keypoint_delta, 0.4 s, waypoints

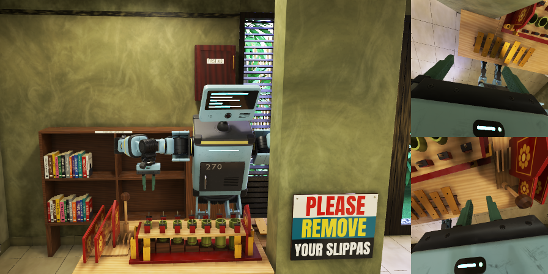R -274 536 1686, 0 100 0, -100 0 -7, 31. L 391 305 1744, 0 100 0, -100 0 -7, 110. Base. Camera 1538, 0 17 99, 100 -1 0

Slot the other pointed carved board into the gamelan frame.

R500500501500500498500500498 L500499501 B503490500
